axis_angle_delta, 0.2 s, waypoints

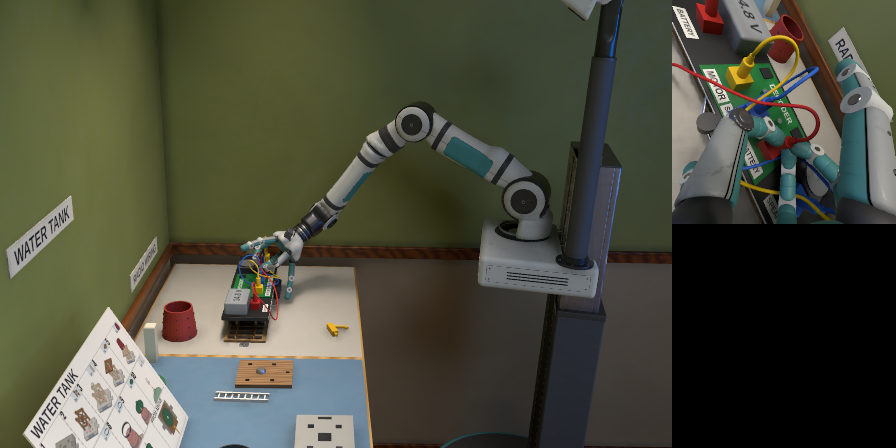R 790 64 101, 62 57 -54, 61 -78 -14, 8, tips 0 -12 131, 90 -29 145, 9 9 131, -2 12 132, -110 -36 131. Base. Camera 165 1856 902, 21 -92 -33, -97 -23 3

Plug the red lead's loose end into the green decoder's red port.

position: 0.1 -0.1 0.1; rotation: 0.04 0.02 -1.00 3.9; gripper: 0.0; thumb: 0.0 2.0 -1.7; index: 0.1 0.0 0.0; middle: -1.3 -1.5 -1.6; ring: 0.6 -1.9 -1.8; little: 0.0 0.0 0.0
base: 0.0 0.0 0.0
